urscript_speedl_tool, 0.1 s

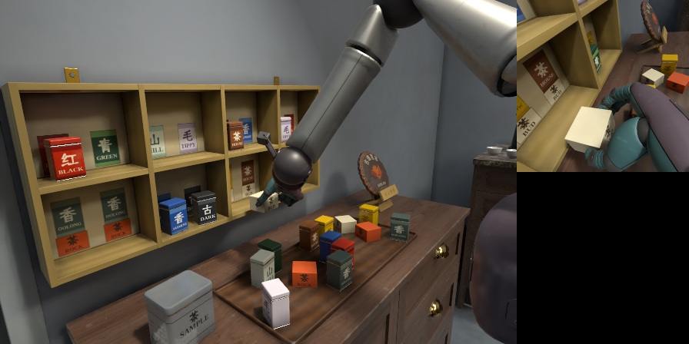R 17 257 788, -55 68 48, 66 0 75, 53, tips 15 12 124, 24 80 126, 6 80 125, -10 42 56, -22 42 51. Base. Camera 1241, -1 22 97, 100 4 0

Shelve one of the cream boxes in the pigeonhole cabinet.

speedl(in_tool([0.008, -0.009, 0.008, 0.00, 0.00, 0.00]), a=5)
rq_move(154)
set_thumb([0.000, 0.000, 0.000])
set_index([0.000, 0.000, 0.000])
set_middle([0.000, 0.000, 0.000])
set_ring([0.000, 0.000, 0.000])
set_little([0.000, 0.000, 0.000])
set_base([0.000, 0.000, 0.00])
